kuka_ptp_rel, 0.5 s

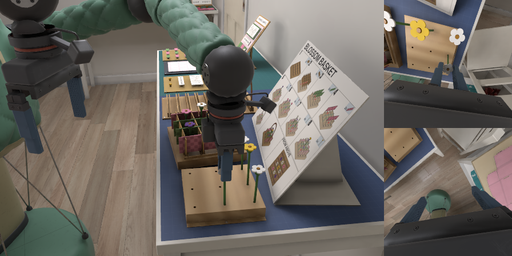R joints -21 131 29 115 126 -77 39, 645 -362 266, 0 0 -100, 0 -100 0, 110. L joints 108 -3 -110 58 116 -82 77, 897 -224 120, -1 0 -100, 34 -94 0, 23. Torso joints 487. Camera 985 -756 516, -24 84 -48, 96 26 -3

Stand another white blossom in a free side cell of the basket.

R: PTP_REL {A1 0.09, A2 -0.01, A3 0.04, A4 -0.06, A5 0.08, A6 -0.13, A7 -0.04}
L: PTP_REL {A1 1.38, A2 -0.30, A3 -0.69, A4 -0.52, A5 1.66, A6 -0.40, A7 -0.60}
L: GRIP(20.8)
SET_torso({t1 -1.5})
